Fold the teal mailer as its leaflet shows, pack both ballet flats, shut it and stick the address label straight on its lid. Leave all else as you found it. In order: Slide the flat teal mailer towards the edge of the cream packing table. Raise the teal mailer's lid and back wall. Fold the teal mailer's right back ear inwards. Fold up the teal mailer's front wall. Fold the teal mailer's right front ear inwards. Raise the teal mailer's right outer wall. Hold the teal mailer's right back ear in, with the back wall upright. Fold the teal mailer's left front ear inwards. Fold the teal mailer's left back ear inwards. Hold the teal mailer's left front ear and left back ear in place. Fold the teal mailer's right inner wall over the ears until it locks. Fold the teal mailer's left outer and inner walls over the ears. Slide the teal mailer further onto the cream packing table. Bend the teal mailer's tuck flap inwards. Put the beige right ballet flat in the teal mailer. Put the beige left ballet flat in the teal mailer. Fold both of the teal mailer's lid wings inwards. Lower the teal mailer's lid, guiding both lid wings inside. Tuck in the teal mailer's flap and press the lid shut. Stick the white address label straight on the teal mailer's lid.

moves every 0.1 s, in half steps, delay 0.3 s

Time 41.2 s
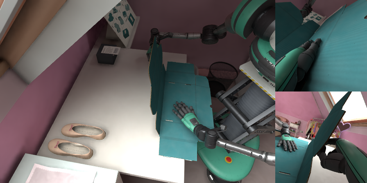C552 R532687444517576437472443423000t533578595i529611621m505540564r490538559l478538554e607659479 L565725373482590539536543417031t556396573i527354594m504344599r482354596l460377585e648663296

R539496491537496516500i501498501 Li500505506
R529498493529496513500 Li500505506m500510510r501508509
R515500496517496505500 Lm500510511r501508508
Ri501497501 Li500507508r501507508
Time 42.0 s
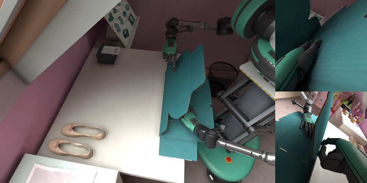C552 R548683443504598482484483403000t533578594i529611621m505540564r490538559l478538554e627653487 L565724374482590539536543417031t556396574i527356596m504346601r482355597l460378587e648663296

R495502496 L508532492t501501501r501508508l500500499 B499500498
R492502494500498500500i500498501 L507532490t502501501i499507507m499511510l500500499 B499501496
R490502493500496500500 L506532487489498491500t499500501i499506506m500513512r501508507l500500498 B499501494
R489500491 L506532485m500512511l500499497 B499501493
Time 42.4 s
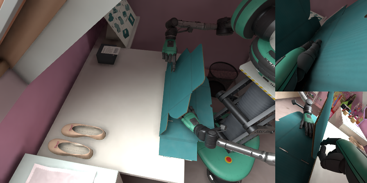C552 R548683443504598482484483403000t533578595i529610621m505540564r490538559l478538554e627653487 L565724374481590539536543417031t556397575i527356596m505346602r482355598l461379588e649663296

R488500488500496500500i501498500 L505532485486496492500i499507507m500510510l500498496 B498502492
R486502487500496500500 L505532483486496492500r501509508l500497495 B498502491
R486502483500496500500 L504532480489496491500l500497494 B497502489
R482500481502494501500i501499500 L502532479487496490500r501509509l500496493 B497502487
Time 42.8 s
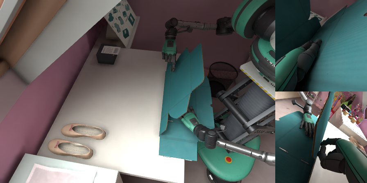C552 R547683443504598482484483403000t533578595i529609622m505540564r490538559l478538554e626653488 L565724374482590540535544417030t556397575i527356597m504347602r482356598l460379587e648663296

R480500481502494501500 L503532477486494492500r501509509l499498496 B497503486
R478500480500494500500 L503532477488494493500l499499499 B497503485
R476502479500492500500i501499501 L502532475488494493500t499500501i500508508m500511511 B497503484
R475502476500492500500 L500530474486494492500 B496503483
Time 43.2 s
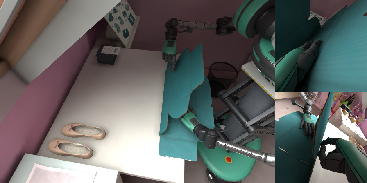C552 R548683443504598482484483403000t533578595i529609621m505540564r490538559l478538554e626653489 L565724374482590539536543417030t556396575i526356596m504346601r482356597l461377585e647663295

R476502474500492500500 L501530472486492492500 B496504481
R474500474500492500500i501500500 L501532472486492492500 B496504480
R473500473500492500500i501500500 L499532471489492491500r502509509 B496504480
R470500469500492500500 L500532470489492491500t500500501 B495504479
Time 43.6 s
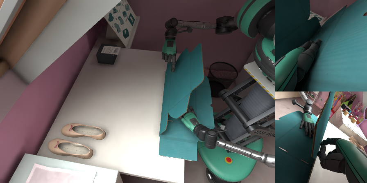C552 R547683443504598482484483403000t533578595i529609622m505540564r490538559l478538554e626652490 L565724374482590539536543417030t556396575i527356596m504346602r482356598l460376584e646663293

R470502469500490500500i500501499 L498530469486492492500r501509510 B495504478
R470502469500490500500 L499530467486492492500t501501501i500508509m500512511 B495504477
R468500469500490500500 L498530469486490492500t500501501r501508508 B495505477
R468500469499490502500i501500500e457496493 L498532469487490490500 B495505477
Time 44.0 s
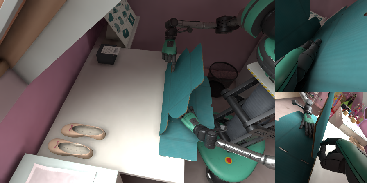C552 R547683443504598482484483403000t533578595i529609622m505540564r490538559l478538554e626652490 L565724374482590540536544418030t556396574i527356596m504346602r483356598l460376584e645662291

R469500467499490502500 L499532467487492490500t499500500i499508508r501507507 B495505476
R467502466500490500500 L499532467486492492500t499500500i499507507 B495505476
R467502466500490500500i502500500 L499532467486490492500t498500500m499512511 B495505476
R467500466500490500500 L499530467489490491500t500500501i499508508r500507507 B495504475
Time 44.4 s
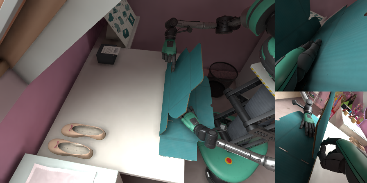C552 R547683443504598482484483403000t533578595i528609621m505540564r490538559l478538554e626651489 L565724374481590539536544418030t556397575i528356597m505347602r483356598l460376584e643661289

R467500466500490500500 L497530466489492491500t502501501m499512512 B494504475
R466500468499490502500 L497530466487492490500t501500501m499513512 B494505476
R469502467499490502500 L499530467486490492500t499500500r500506507 B495505476
R467502466502492501500 L499532467486490492500m500512512r501506506 B495505476
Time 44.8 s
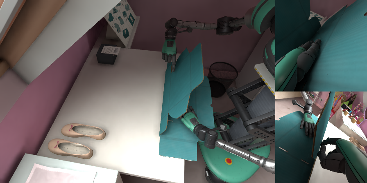C552 R548683443504598482484483403000t533578595i529610621m505540564r490538559l478538554e626652487 L565724374481590540536544418029t555396574i527357597m505347602r483356598l460376584e641661286

R466502468500492500500 L498532469487492490500t499500500 B495504477
R470502469500490500500 L498530469487492490500t501500500r500505506 B495504477
R469500471500490500500 L497530471486492492500t497499501m500511511 B495504478
R469500471500492500500i501500501 L497530471488494493500t498499500r500505505e486484487 B495504478
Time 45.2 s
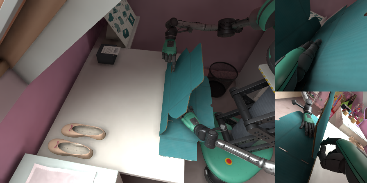C552 R548683443504598482483483403000t533578595i529610621m505540564r490538559l478538554e627652483 L565724374481590539536544418029t556396574i527357597m504347602r482356599l460376584e639659284

R471502472500492500500 L499530473489494491500t500501500r501506505e485484489 B496504479
R474502474500492500500 L499530473487494490500t500501500i499507507m500511511e487486490 B496504480
R474502475500492500500i501502499 L500532476487494490500t501500500r501504504 B496504481
R475502478502492501500i501501499 L500532476487494490500r501504503 B496504482
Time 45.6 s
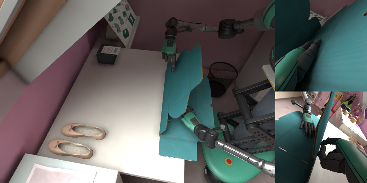C552 R548683443504598482483483403000t533578595i529610621m505540564r490538559l478538554e627651479 L565724374481590540536544418029t555396575i527357597m504347602r482356599l460376584e636658282

R475502478502492501500i501502499 L500532476487496490500m500510510r501504503 B496503483
R476502479500494500500i501500500 L499532478487496490500i499506506r501504502 B497503484
R479502482500494500500 L500532480487496490500m500510509 B497503486
R481502483500494500500i501499500 L500530480487498490500m500510509r501504502 B497503487
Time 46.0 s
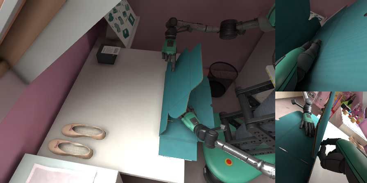C552 R548683443504598482483483403000t533578595i529611621m505540564r490538559l478538554e627650475 L565724374481590539536544418029t555396575i526357598m504348603r482357600l460376584e634657280

R483502484500496500500i501499500 L500530480487498490500i500506507r501505504 B497502488
R486502487500496500500 L501530483488498493500r501504503 B498502490
R487500490i500499500 L502530486488498493500r501505504 B498501491
R489502491500496500500i500499500 L501530487i500506507m501511511r501504504 B498501492
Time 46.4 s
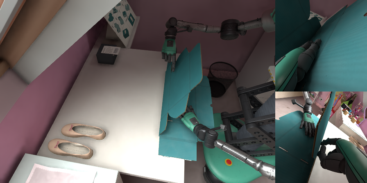C552 R548683443504598482484483403000t533578595i529611621m505540564r490538559l478538554e627648472 L565724374482590539536543417029t555396574i526357597m504347602r482356597l460376584e632656279

R490502493i500498500 L503528488488498493500t500501500i500506506r501503503 B499501494
R493502497 L504530491i500507507r501504505 B499501496
R494502498i501498501 Lt501501500m501510511r501503504 B499501497
R496502498500498500500i501497501 Lt500500501r501504505
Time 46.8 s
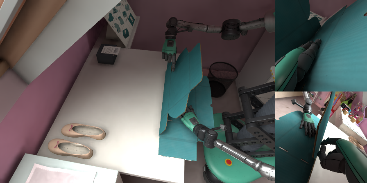C552 R548683444504598482483483403000t533578595i528611621m505540564r490538559l478538554e628647470 L565725374482590539536543417029t555396574i526356597m504347602r482357597l460376584e631656279

Ri501498501 Li500506507r501504505
Lt500500501
Lt501501501i501507507
Ri501500501 Lr501505506
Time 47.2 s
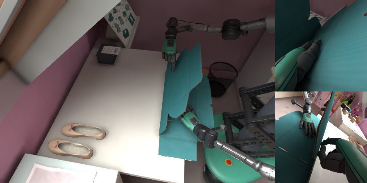C552 R548683443504598482483483403000t533578595i528609621m505540564r490538559l478538554e628646470 L565725374482590539536543418030t555396574i526356597m504346602r482356597l460376584e631656278

Lm501511510
Ri502500500
Ri501499500 L504530495m501510509r501503504
Ri501499500 Lt501500500
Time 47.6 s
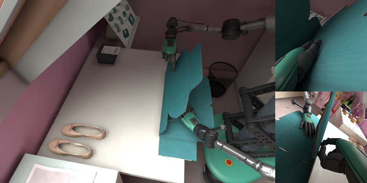C552 R548683443504598482483483403000t533578595i528609622m505540564r490538559l478538554e628646469 L565724374481590539536544418029t555396575i527356597m504346602r483356598l460376584e631656278

Ri501500500 Lr500503504
L497502501500500500500m501510510r500503503
R507514494503506497500i501500499 L497512501t501501500r500504505
R521530487509512493500i501500499 L500532500m500508508r499500500
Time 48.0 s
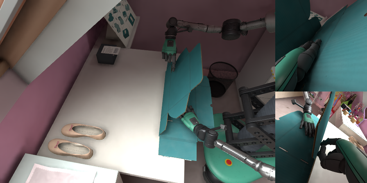C552 R548683443504598482483483403000t533578595i529609622m505540564r490538559l478538554e628646470 L565724374481590539536544418029t556396575i527357597m504347602r483355598l460376584e631656278

R532540486513518490500 L502534494t499500500m500507506
R534542486508522491500i501499500 L503532497i499503504m499506506r499499499
R533542490504524491500 L503530497t501500500i498503503r499499498
R528538495500524491500i500498501 Li498503503m498505506
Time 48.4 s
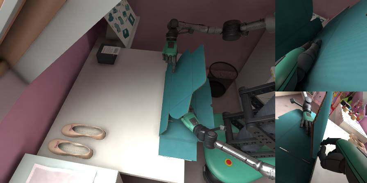C552 R550686442505599485479486403000t533578595i529610621m505540564r490538559l478538554e630649470 L564725375479588543536548420027t556396574i528359599m506349605r483357600l460376584e635659280

R504518500500512496500 Lt500500501r500499498
R472494505504496500500 Lt500500501m499506506
R448484510506490502500 Li499503503m499506506r500499497
R441484516504492500500i500498501 Lt500501501
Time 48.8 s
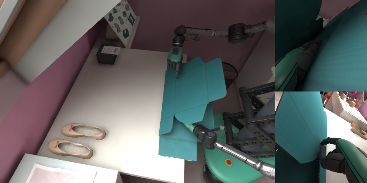C552 R558694440510599487461492408000t533578595i530610620m505540564r490538559l478538554e641655472 L564725375480588543536547420028t556396574i527357598m505348603r482356599l460376584e635659281

R450490524504504495500 Lm499505505r501499497
R465498531503520488500i500499501 Lr501499497
R484506532500536480500i499501500 Lt500501502m499505505r500498496
R502508531497546477500 Lr500497495
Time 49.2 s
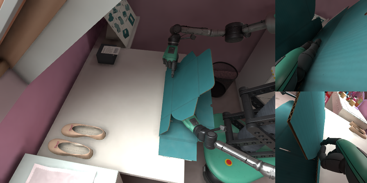C552 R549692442510599490464494407000t533578595i529609621m505540564r490538559l478538554e632650469 L565725375480588543536547419028t556396574i527357597m504348603r482356599l460376584e635659281

R511512531498548475500 Li499503504r500497494
R513510532498548475500 Lr500496493
R513508532498550475500 Lr500496492
R515504531499552478500i501499500 Lt501501502r499496493
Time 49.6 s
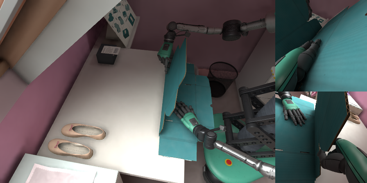C552 R546692449520597486443500418000t533578595i529609622m505540564r490538559l478538554e629648470 L564725375480588543536547419029t555396574i527357597m505347602r482355597l460376584e634659281

R513502530499548482500 Li499503504r499499498
R512502527500542485500 Lr499500500
R508502517500528489500 Lt501502502i500502503
R502502505500512496500 Lt500501502i500504504r500501501
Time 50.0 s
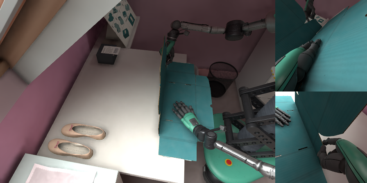C552 R550693455530592475417512445000t533578595i528610621m505540564r490538559l478538554e636650474 L565725375480588543536547419030t556396574i527356596m504346601r482352594l460376584e635659281

Lr500500499
Lr500501500
Lt500501501
R496502500
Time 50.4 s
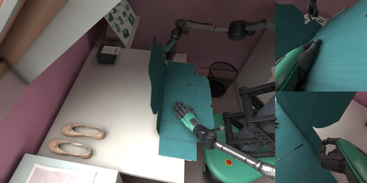C552 R552693458531590468408518464000t533578595i529610621m505540564r490538559l478538554e641652476 L564725375480588543536547419030t556396574i527356597m505346601r482354596l460376584e635659281

Li500503502
R503502497501502498500 Lt500501502i499503502r500499498
R528498486503508497500i500499501 Li499502501
R547496472507508499500 Li499502500m499504505r500499497
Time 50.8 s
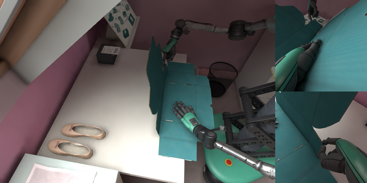C552 R552693458531590468408518464000t533578595i529610621m505540564r490538559l478538554e641652476 L564725375480588543536547419029t555396574i527357598m505348603r482356599l460376584e634659281

R553500453508498506500 Li500501499m499504504
R544504438510488513500 Li500501499r500499497
R519508425514478519500i501499500 Li500502500m499505506r500501498
R492512423518472523500 Li500503502r500503501
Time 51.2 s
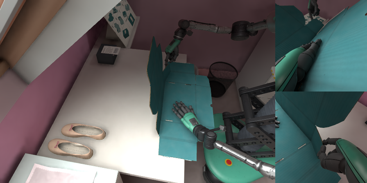C552 R558692455530591470407520469000t533578595i529611621m505540564r490538559l478538554e648654478 L564725375480588543536547419029t556396575i527356597m504347602r482355597l460376584e634659281

R467516431518472523500 Li500502502m499506507l500501501
R452518444515476522500 Lm499505506r500500501
R449520461514480519500 Li500502503r500500502
R456518475512486514500
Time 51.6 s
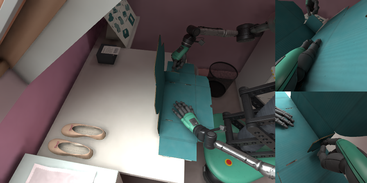C552 R562693441520597484410511458000t533578595i528609622m505540564r490538559l478538554e654658477 L565725375481588542536547419030t555396574i527357594m504345600r482355594l460376584e634659281

R474510489506492507500i501502499 Lm500506506
Li500503504m500506507r500501502
Ri501502499 Li500502503m500505505r500501502l500501501
Li500503504r500501503
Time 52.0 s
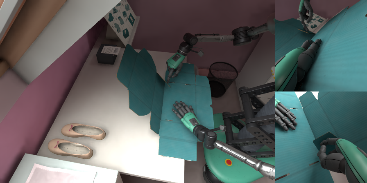C552 R552697432508600496416504445000t533578595i529608622m505540564r490538559l478538554e647659471 L565725375481589542536547419030t555396574i527356595m504345601r482354595l460376584e634659280

Li500504505r500500501
Ri500501500 Lm500507507r500502502
R495504502 Li500503504r500501501
R493506501i499501500 Li500503505r500502502
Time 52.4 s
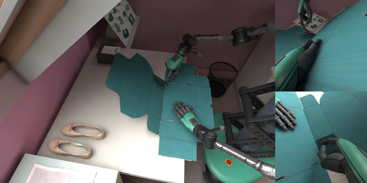C552 R552697432507600497417504444000t533578595i530610621m505540564r490538559l478538554e646659471 L565725375481589542536546419030t555396574i527356596m504346601r482354596l460377585e634659280

Ri499500500 Lr500502502
Li500503504
R497502501 Li500506506
Li500503503r500502502
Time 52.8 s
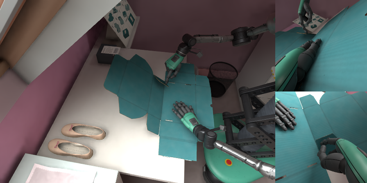C552 R551698432507600497417504444000t533578595i529611621m505540564r490538559l478538554e646659471 L565725375481589542536546419029t556396574i527356596m504347602r482355597l460377585e634659280

R514492508 Li500506507
R536478518 Li500502502m500506506r500502502
R555456524497504497500 Lr500502503
R569434528494506493500i500499500 Li500502501
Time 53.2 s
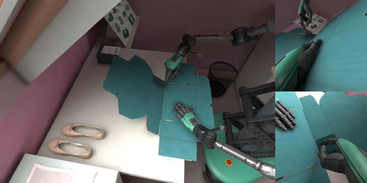C552 R551698432507600497417504444000t533578595i529610621m505540564r490538559l478538554e646659471 L565725375481588543536547419029t556396574i527357598m504347602r482356598l460377585e634659281

R579430528492506494500 Li500502501r500501502
R589438530487504499500 Li500502501r500501501
R590470528487498510500e610462552 Li500502501r500501500
R584506523489490519500e625458539 Li500502500r500501500
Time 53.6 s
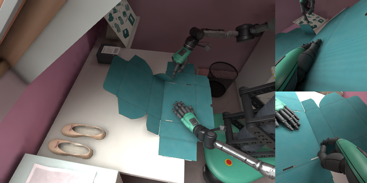C552 R563688437508600495416504446000t533578595i529610621m505540564r490538559l478538554e655657478 L564725375480588543536547419029t556396574i527357598m504348603r482356598l460377585e634659281

R578528521492486525500e629474508 Lt499501502
R579536519490486528500e638508457 L500514496494500498500i500504501
R586542518491488531500e645528412 L499494497496500498500i500501499m500506506r500501502
R593546512494494530500e643512396 L490480493496508500500i500498497
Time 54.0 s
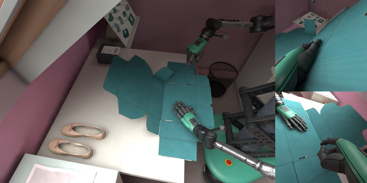C552 R582681442500599487417493445000t533578595i529609621m505540564r490538559l478538554e678649488 L565725375481588543536547419029t556396574i527356597m504347602r482356597l460377585e634659281

R599556488493508525500e637490385 L469476480494526499500i500499500m500505505r500499500
R598566466492524518500 L450478465490544498500t501499499i500498500m500499500r500499499
R592574453491532516500 L441480459488552497500t501499498i500499501m500495496
R579582449491530516500 L443488460488550497500i500500501m500495495
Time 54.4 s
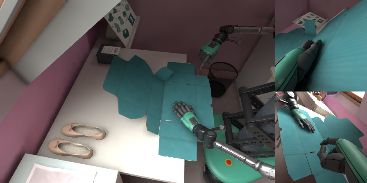C552 R600689445479596480426471439000t533578595i529609621m505540564r490538559l478538554e709652473 L564723374482589542534546418027t555397576i527358595m504351606r482356599l460377585e632657279

R552600451488520519500 L462514473493536497500t501500499m500497496r500501500
R524614456488510523500e487530435 L481536488494518498500t501500500i500501501r500501500
R500614461489504526500e459556449 L494546498496508498500t499500500r500497496
R477594462490502522500 L501544498498502499500r499497496
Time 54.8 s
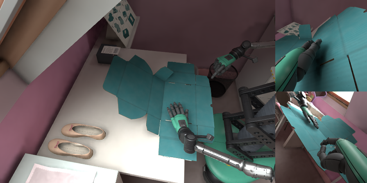C552 R619705436462590480421457457000t533578595i529609621m505540564r490538559l478538554e732644445 L553719366497592539503539408029t556396575i527356596m504348604r483357601l460377585e618655285

R447546466494500513500 L504538500t498499500r498500499
R435496474 Lt500500501i500501502m500502503
R457452488502498496500 Lt498500502r498504504
R483426499503496493500 Lt500502502i500503504r498504504
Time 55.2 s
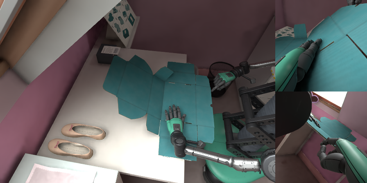C552 R621726427447581475427442466000t533578595i529609621m505540564r490538559l478538554e725654430 L550724364501592540495540408032t557397574i527355594m505344599r484354596l460377585e613656293

R483416504505492489500i500502500e523468593 Lt501502503m499505506r497505504l501501501
R474416500506490485500i500504499e503470625 Lt501502503i501504505r498505504
R462426497508486482500e478488606 Lt502503503i501505506m500506507r497503501l501501501
R453436493511486481500i500504498e461516555 Lm500506507
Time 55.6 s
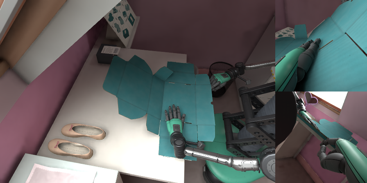C552 R611720423447580474428441465000t533578595i529606622m505540564r490538559l478538554e724656435 L550725365501591542495542409031t554394573i527353593m504343598r483353595l460376584e613657294

R440446494512488477500e441546516 Lt502503503m500507508r498503500l500501502
R426454494516488474500i500506498e410568501 Lt501502503i501506506
R416468497519492471500i500508497 Lt501502503i501506507m500508509r499502502
R411484499520496469500 Li501507508r499502503l500501501
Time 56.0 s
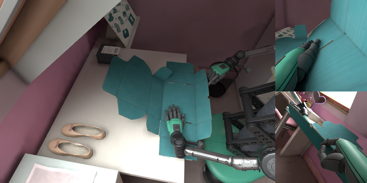C552 R604705422459588476425453453000t533578595i529605623m505540564r490538559l478538554e720653456 L550725365501591542495542409031t554395573i527354594m504344599r482353594l460377584e613656294

R416500503520500469500i499509497 Lt501502503m500509510r500502504
R429512504518502473500i499509496 Li501508509
R469506506510502482500i498508497 Lm501510511
R517492512502502494500i498506497 Lt502503503i501509509r501503504l500501501
